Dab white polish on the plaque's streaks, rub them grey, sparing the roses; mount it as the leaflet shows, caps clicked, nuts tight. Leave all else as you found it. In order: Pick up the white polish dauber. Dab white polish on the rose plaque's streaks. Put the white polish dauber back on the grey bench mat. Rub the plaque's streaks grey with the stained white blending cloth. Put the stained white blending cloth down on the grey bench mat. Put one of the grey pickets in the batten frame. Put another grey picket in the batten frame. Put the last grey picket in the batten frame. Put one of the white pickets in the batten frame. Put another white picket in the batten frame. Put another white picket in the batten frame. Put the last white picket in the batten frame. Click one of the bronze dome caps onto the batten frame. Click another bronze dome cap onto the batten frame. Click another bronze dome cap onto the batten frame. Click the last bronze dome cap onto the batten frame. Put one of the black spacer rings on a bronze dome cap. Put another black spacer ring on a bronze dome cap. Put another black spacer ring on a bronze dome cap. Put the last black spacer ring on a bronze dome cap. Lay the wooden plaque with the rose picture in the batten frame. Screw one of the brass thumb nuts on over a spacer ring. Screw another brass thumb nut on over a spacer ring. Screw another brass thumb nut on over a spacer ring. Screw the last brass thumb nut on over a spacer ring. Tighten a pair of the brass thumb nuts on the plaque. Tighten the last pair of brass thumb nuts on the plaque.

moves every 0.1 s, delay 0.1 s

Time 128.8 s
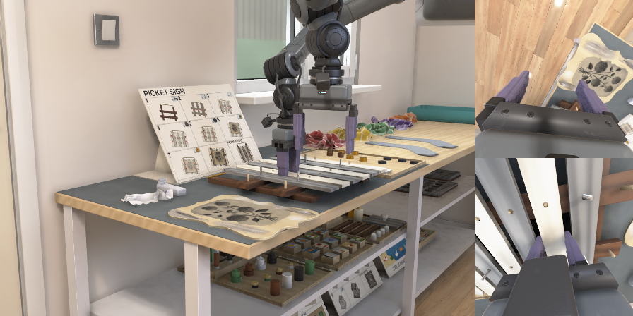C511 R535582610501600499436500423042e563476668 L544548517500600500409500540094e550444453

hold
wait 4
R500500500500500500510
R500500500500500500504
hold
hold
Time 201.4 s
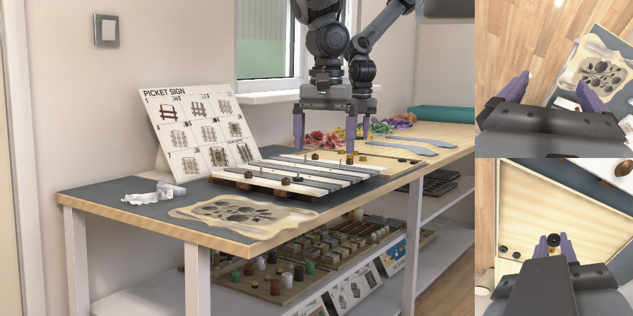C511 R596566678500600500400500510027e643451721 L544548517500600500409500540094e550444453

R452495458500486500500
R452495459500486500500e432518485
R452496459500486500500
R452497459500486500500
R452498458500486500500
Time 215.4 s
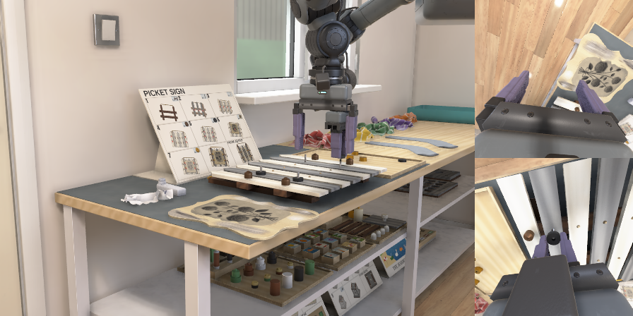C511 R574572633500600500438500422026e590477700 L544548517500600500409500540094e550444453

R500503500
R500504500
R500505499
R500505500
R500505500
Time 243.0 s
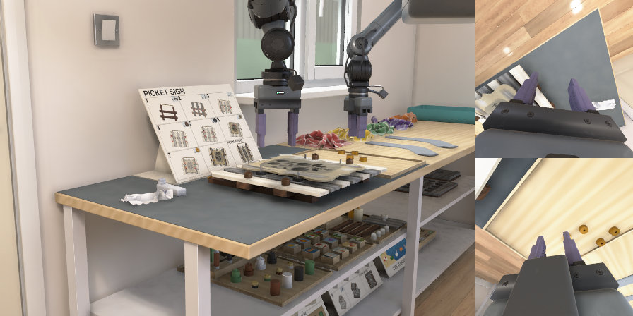C511 R601567693500600499466501594037e649443703 L521549540500600500403500476060e512449477

R521527527501508500500 L496497461499487500500
R510525514 L496498472500493500500
R503519504 L498499481500497500500
R500510500 L499499491
hold
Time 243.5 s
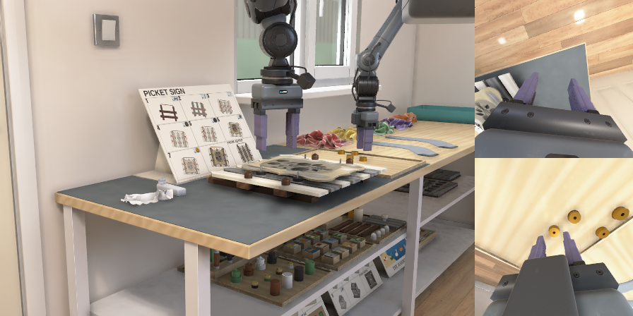C511 R609580703500600500475500597037e646444704 L520548523500600500409500459060e521448457

L500500501
hold
R499501500500499500500
R499508500500495500500
R499515500500490500500
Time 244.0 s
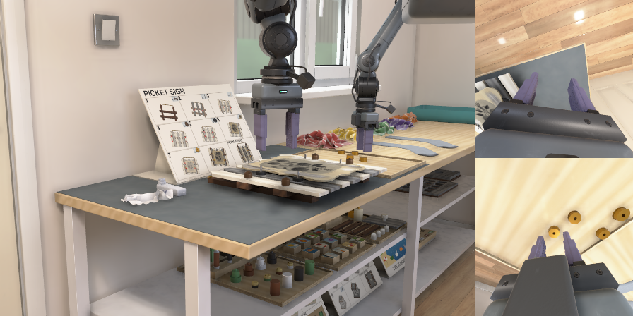C511 R609580703500600500474500597037e646444704 L520548523500600500409500459060e521447457

R499519500500491500500
R499518500500495500500
R500511500
R500505500500499500500
hold
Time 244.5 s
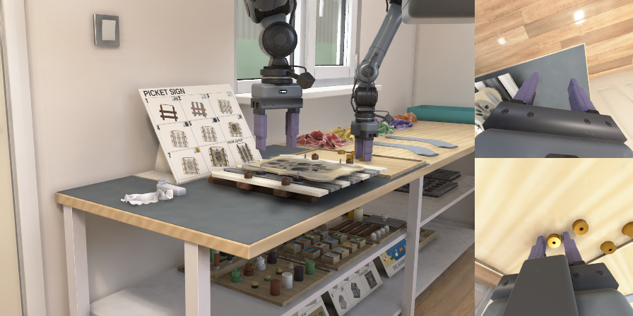C511 R608588703500600500464500593037e638449706 L520548523500600500409500459060e521447457

R500500500
R500500500500500500475
hold
hold
hold
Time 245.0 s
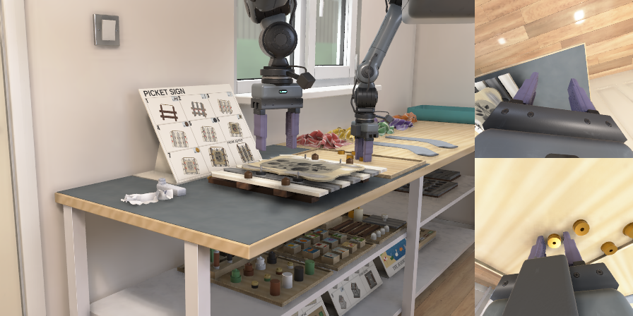C511 R608589703500600500463500593037e637449706 L520548523500600500409500459060e521447457

hold
hold
hold
hold
R500492500
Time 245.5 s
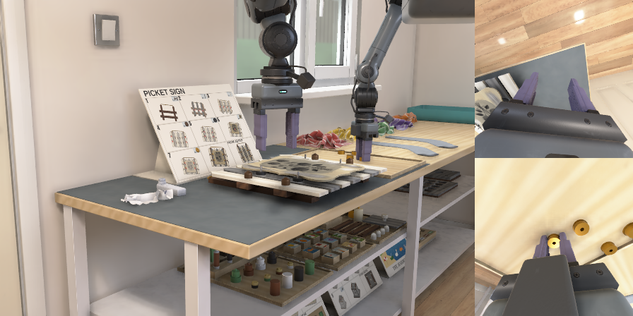C511 R608589703500600500463500593024e637449706 L520548523500600500409500459060e521447457

R499484500
R497474496500499500500
R494466488500498500500
R485464474500493500500
R477467462500488499500
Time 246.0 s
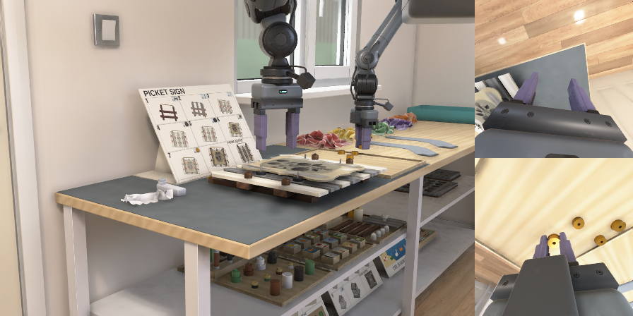C511 R606576699500600500461500592024e646444704 L520548523500600500409500459060e521447457

R470474454500485499500
R468479449500482500500
R468484448500480500500
R468487447499480500500
R467489447499481500500
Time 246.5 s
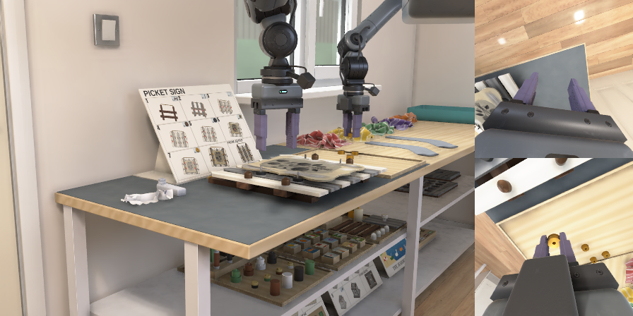C511 R590563673500600500433500574024e640445705 L520548523500600500409500459060e521447457

R467490447500481500500
R467492447500481500500e430522496
R468494446500481500500e424520489
R467495447500480500500e422519480
R467496446500480499500
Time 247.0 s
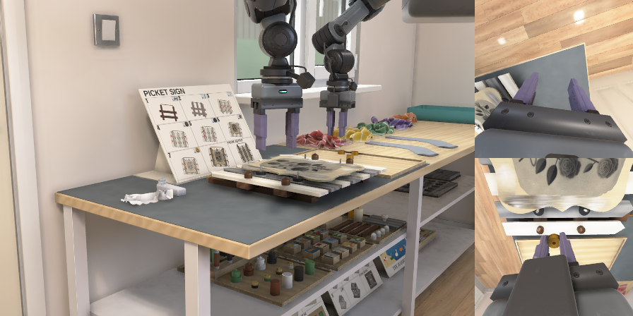C511 R572559643500600500411500545024e606457705 L520548523500600500409500459060e521447457

R467497446500481500500
R468498446499481500500e430504457
R468500446499481500500e430490451
R467500448500481500500e439490448
R469501449500483500500e454499449
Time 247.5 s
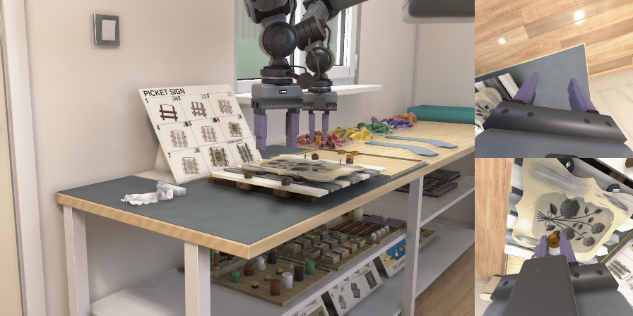C511 R554558614500600500400500509024e565461684 L520548523500600500409500459060e521447457

R471503451500485500500e465504452
R476505459500490500500e475504460
R481505468499495501500e484504470
R487506478499497501500
R491508486
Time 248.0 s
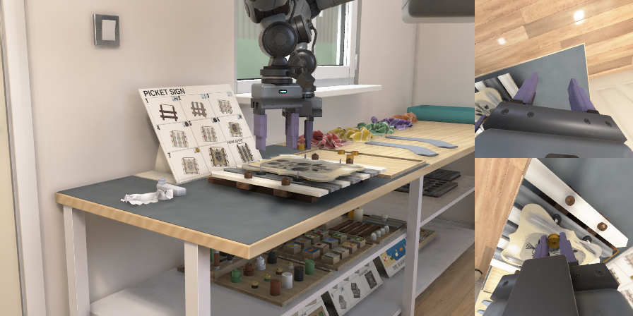C511 R540560591500600500401500489024e547462659 L520548523500600500409500459060e521447457

R495509493
R499508498
R500506500
R500504500
R500502500
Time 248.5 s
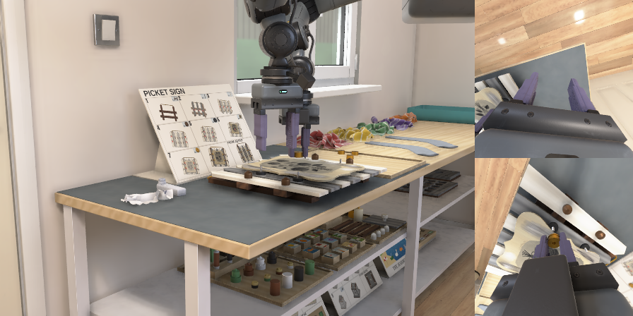C511 R539564588500600500401500488024e546465655 L520548523500600500409500459060e521447457

R500501500
R500501500
hold
hold
hold
R501505501
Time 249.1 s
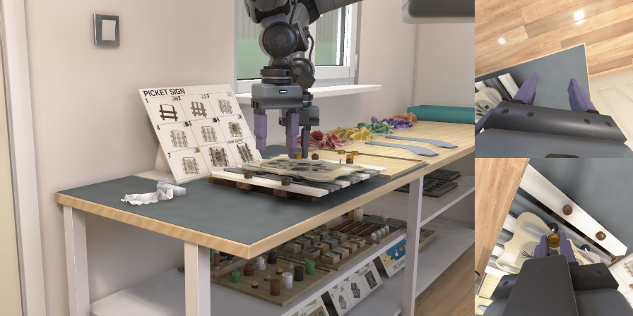C511 R539565588500600500401500488024e546465655 L520548523500600500409500459060e521447457

R501511501
R501516500
R501518499
R501516500
R500511500
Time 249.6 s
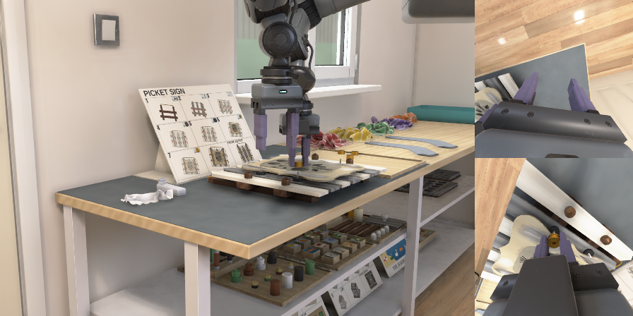C511 R539571588500600500401500488024e547469654 L520548523500600500409500459060e521447457

R500508501
R500507500
R500504500
hold
hold
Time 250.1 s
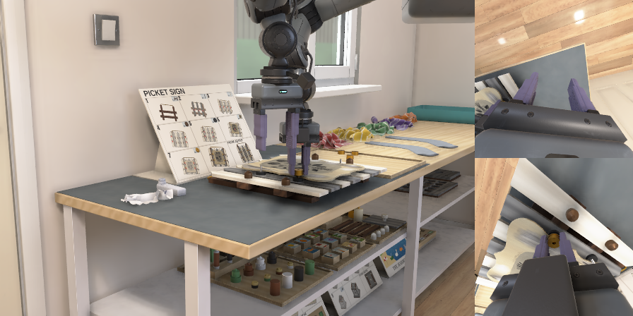C511 R539576588500600500401500488024e548472653 L520548523500600500409500459060e521447457

R500501500500500500510
R500501500500500500509
hold
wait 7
R500493501
R500485501
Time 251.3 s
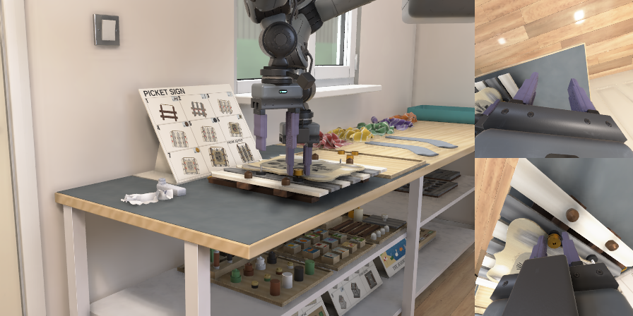C511 R539576588500600500401500488033e548472653 L520548523500600500409500459060e521447457

R501481503
R504481507500500500504e499486508
R509485518500502499500
R515489531500504499500
R521492543500509500500
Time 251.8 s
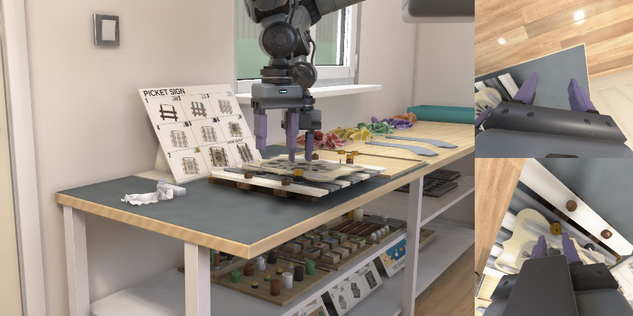C511 R541567593500600500401500490037e548466659 L520548523500600500409500459060e521447457

R525493551500513500500
R527495555500516500500e539490550
R527497556501519500500e543488548
R527498555500520499500
R527499556500519499500
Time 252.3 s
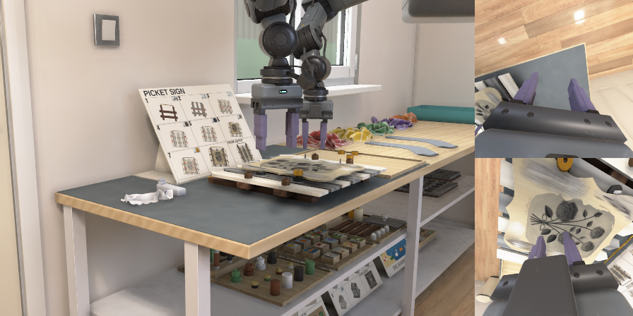C511 R554563620500600500401500516037e567461685 L520548523500600500409500459060e521447457

R528500556500519500500
R528500556500519500500
R528501556501519500500
R527502556501520500500
R527503556500520500500
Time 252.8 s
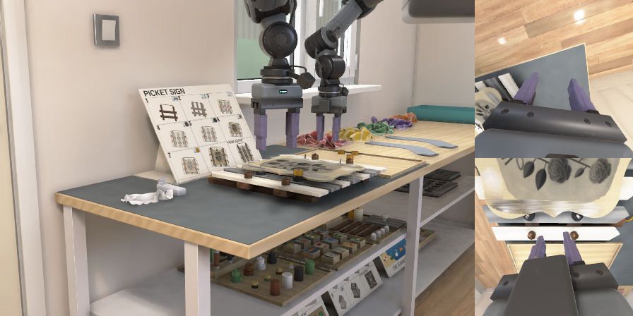C511 R569563651500600500414500550037e604455705 L520548523500600500409500459060e521447457

R527503556500519500500
R527504556500519500500
R527505556500519500500
R527506556500519500500
R527508555501519500500
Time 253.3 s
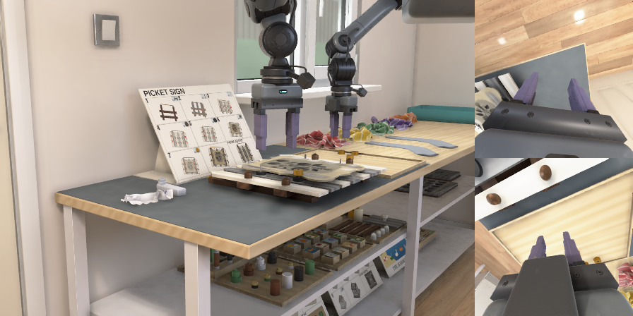C511 R584565682500600500438500579037e636447706 L520548523500600500409500459060e521447457

R526511553501517500500e521496494
R524514550500513500500e514500496 Le500498502
R519517540500508500500
R512520527
R506521513501501500500
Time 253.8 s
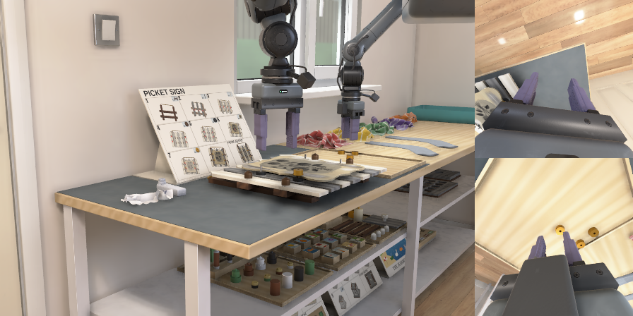C511 R598572710500600500462500593037e645445704 L520548523500600500409500459060e521447457

R502517504
R500509500
hold
R500500500
hold
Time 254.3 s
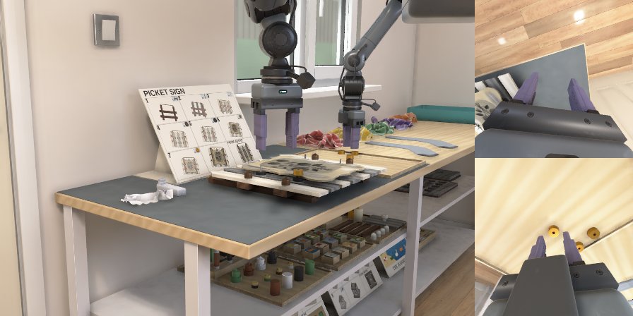C511 R599579713501600500463500593037e640447705 L520548523500600500409500459060e521447457

hold
R500504500499497500500
R500509500499494500500
R499515499500492501500
R499518499500491501500
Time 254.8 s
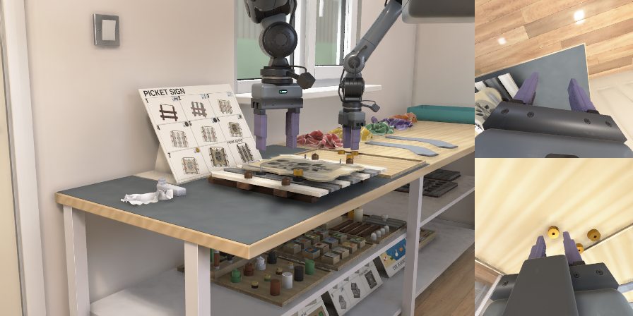C511 R599581713500600500459500591037e638448706 L520548523500600500409500459060e521447457

R500516499500494500500
R500511500
R500506500
R500503500
hold
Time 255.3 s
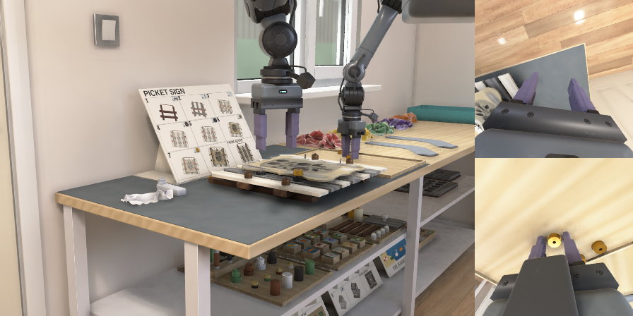C511 R599588713500600500451500587037e632451706 L520548523500600500409500459060e521447457

hold
R500500500500500500475
hold
hold
hold
hold
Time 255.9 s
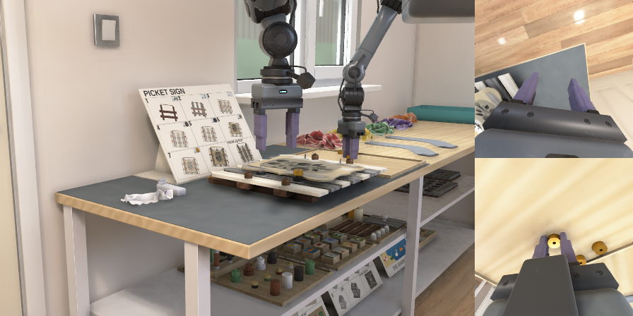C511 R599589713500600500451500587025e631451706 L520548523500600500409500459060e521447457

hold
hold
hold
R500493500
R500484499
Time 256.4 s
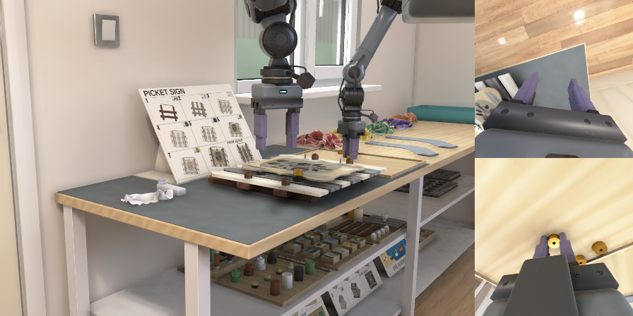C511 R599588713500600500451500587024e631451706 L520548523500600500409500459060e521447457

R497473496500499500500
R491466490500498500500
R481465477500495500500
R472467464500491500500
R465473457499487500500
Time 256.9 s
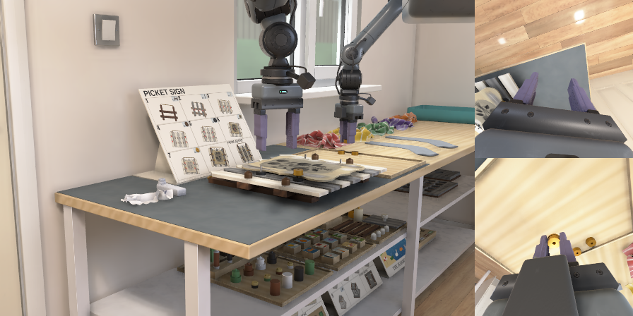C511 R593572706499600500446500584024e642446705 L520548523500600500409500459060e521447457

R463479454499485499500
R462483452500485499500
R461486451500485500500
R461489451500484500500
R461491452500484500500
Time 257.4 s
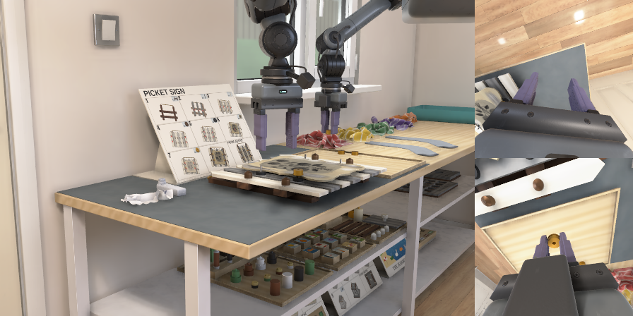C511 R573562680500600500425500566024e629448707 L520548523500600500409500459060e521447457

R461492451500485500500
R461493451499485500500e440509491
R461495450499484500500e437508485
R461496451500484500500e436507479
R461497451500485500500e436503473
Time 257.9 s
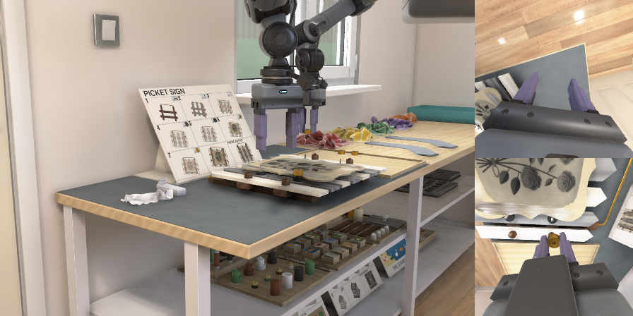C511 R551558652500600500409500541024e597453703 L520548523500600500409500459060e521447457

R461498451500485500500e439502468
R461499451500485500500e445505464
R461500451500485501500e451506461
R462501453500486501500e456504459
R464503455500488500500e461504458
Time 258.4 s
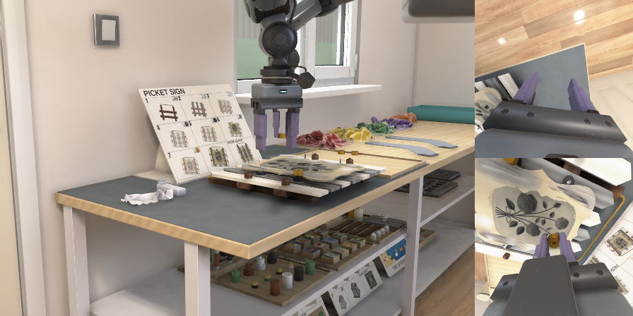C511 R530557625500600500401500513024e565456685 L520548523500600500409500459060e521447457

R470504462499492500500e470503463
R477505471499495501500e480505471
R484506481500498501500
R490508487
R495508493
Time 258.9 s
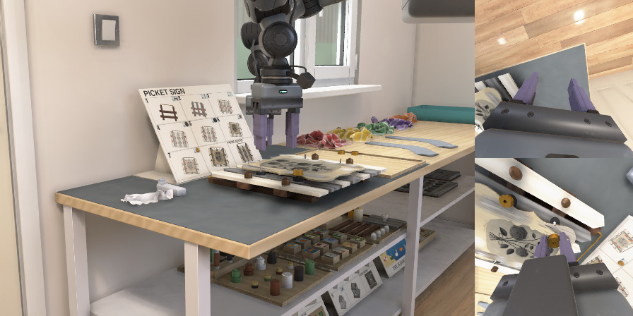C511 R517560608500600500400500502024e550458666 L520548523500600500409500459060e521447457

R499508499
R500506501
R500504500
R500503500
R500502500
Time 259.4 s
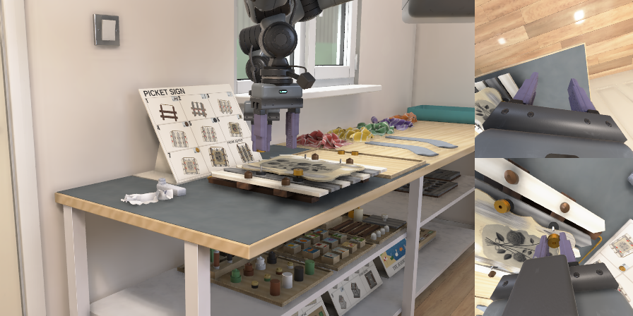C511 R516564607500600500400500502024e549461664 L520548523500600500409500459060e521447457

hold
hold
R500505500
R500511500
R501517500
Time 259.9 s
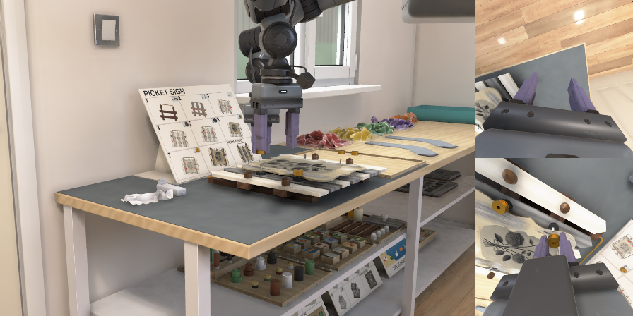C511 R516566607500600500400500502024e549462663 L520548523500600500409500459060e521447457

R501519501
R501517500
R500513500
R499509500
R500507501
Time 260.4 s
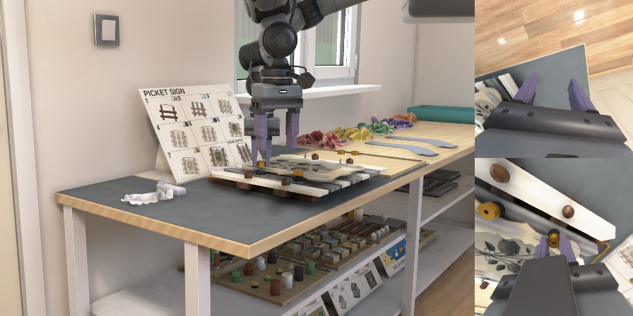C511 R516574607500600499400500502024e550467661 L520548523500600500409500459060e521447457

hold
R500501501
hold
hold
R500500500
hold
hold
hold
R500500500500500500510
R500500500500500500509
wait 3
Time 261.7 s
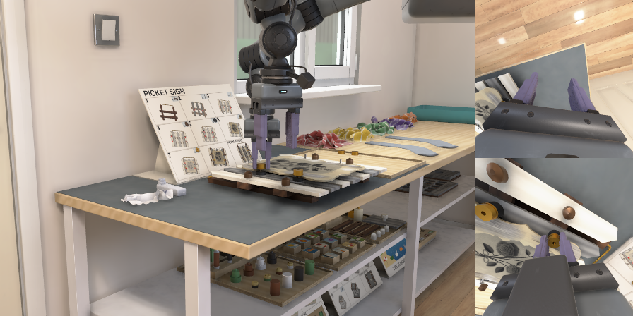C511 R516575607500600499400500502024e550468661 L520548523500600500409500459060e521447457

hold
hold
hold
hold
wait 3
R500494501
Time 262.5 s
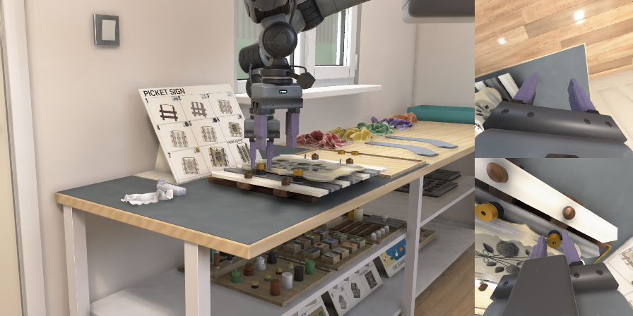C511 R516575607500600499400500502033e550468661 L520548523500600500409500459060e521447457

R501487502
R502483504
R505483508500500500504
R511485519500501500500
R518489530500503500500
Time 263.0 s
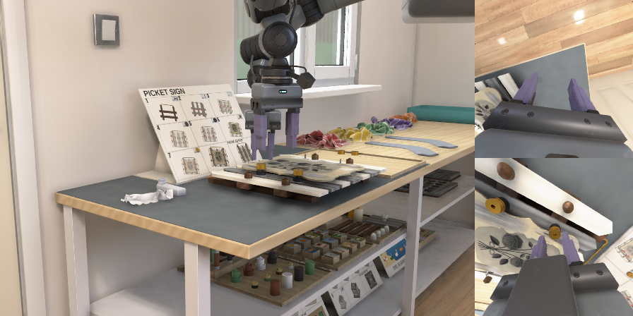C511 R517569609499600499400499502033e551464665 L520548523500600500409500459060e521447457

R526493541500506499500
R530494548500509499500e533490541
R532495552500512500500e539489541
R533497552500514500500e545491540
R534499552500514499500e548492536
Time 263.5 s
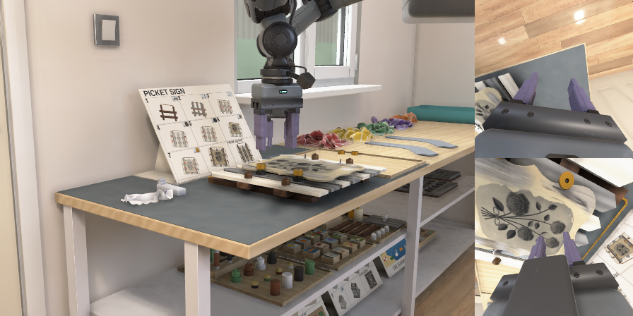C511 R531564632499600500401499516037e567459686 L520548523500600500409500459060e521447457

R532499553500514499500e551491532
R532499553500514500500e553489528
R533500553500514500500
R533500552500514500500
R533501553500514500500
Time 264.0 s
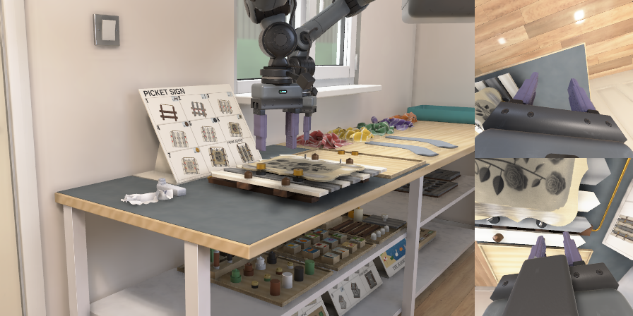C511 R549564661500600500409500542037e596454703 L520548523500600500409500459060e521447457

R532502553501514500500
R533502552501514499500
R532502552500514500500
R532503553500514500500
R533505553500514500500
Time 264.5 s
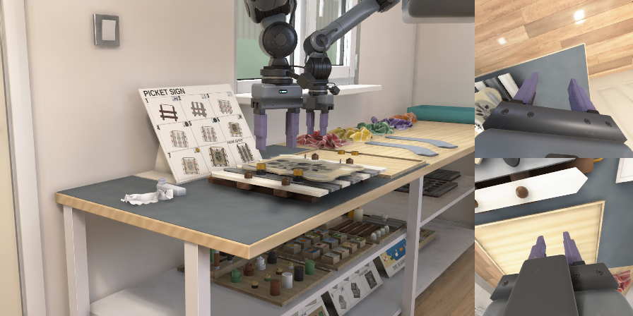C511 R567564691500600500424500565037e623449707 L520548523500600500409500459060e521447457

R532505552500514500500
R533507552500514500500
R532508552501513500500
R531511550501511500500
R528513546500509500500
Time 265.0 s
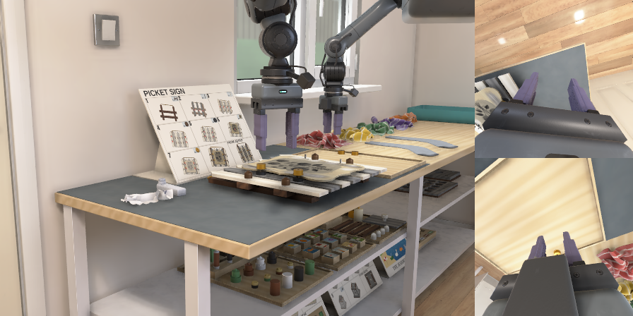C511 R585568720500600500443500582037e636446706 L520548523500600500409500459060e521447457

R523517537500506500500
R516520526
R507519512
R502516503
R500509500
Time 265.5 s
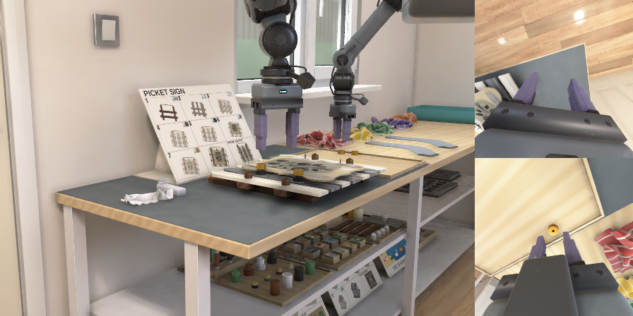C511 R596577737500600500451501587037e632450706 L520548523500600500409500459060e521447457

R500503499
hold
hold
R500508500500495500500
R501516499500490500500
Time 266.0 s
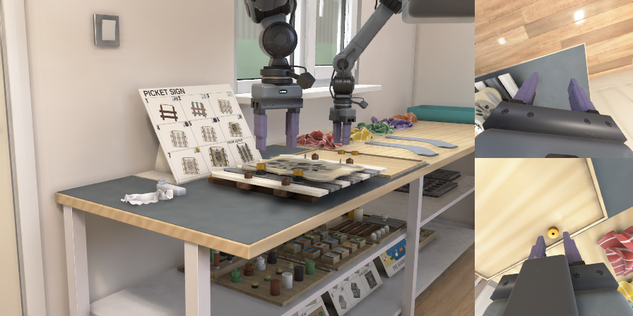C511 R596580737500600500451500587037e631451707 L520548523500600500409500459060e521447457

R501520498500491500500
R501518499500494500500
R501512500
R500505500
hold
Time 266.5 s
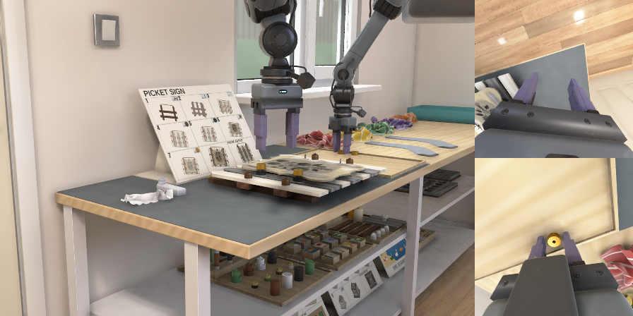C511 R596588737500600500440500580037e625456706 L520548523500600500409500459060e521447457

hold
R500500500500500500475
hold
hold
hold
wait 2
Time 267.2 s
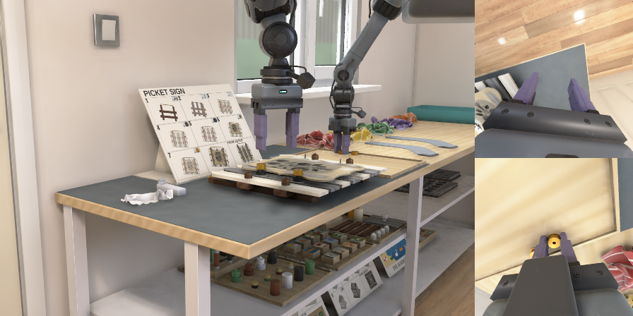C511 R596589737500600500440500580025e625456706 L520548523500600500409500459060e521447457

hold
hold
R500493500
R500484499
R499473496500499500500
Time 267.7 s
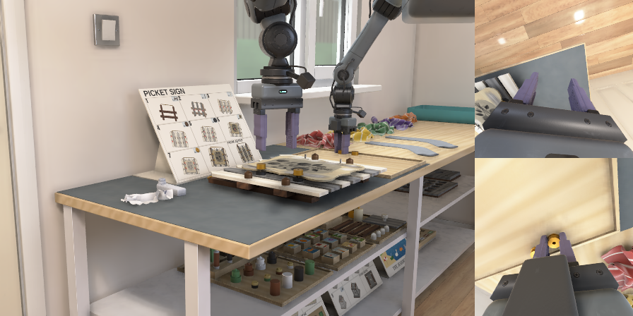C511 R596588737500600500440500580024e626455706 L520548523500600500409500459060e521447457

R497464489500497500500
R494462473500492500500
R491465457500487500500
R489471447500483500500
R488477443499481499500
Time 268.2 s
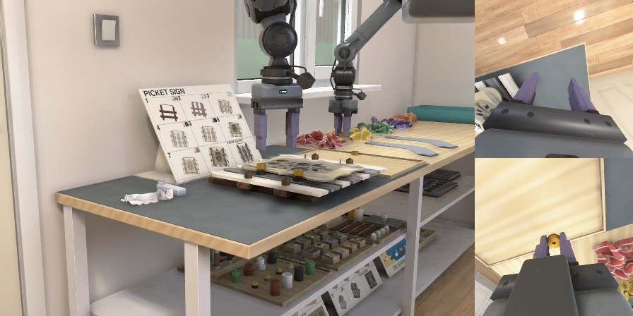C511 R594569725500600501431499573024e640445705 L520548523500600500409500459060e521447457

R487483440499481499500
R487487439499481500500
R487490438499480500500
R487492439500481500500
R486493438500481500500
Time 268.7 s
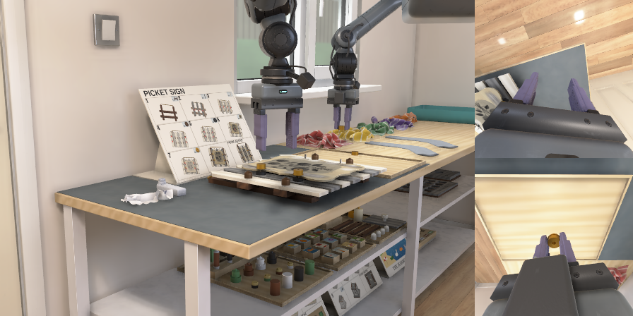C511 R587560692500600500410500543024e642443705 L520548523500600500409500459060e521447457

R487495438499481500500
R487498438499481500500e457518504
R487499438500481500500
R486500441500482500500
R489504444500484499500
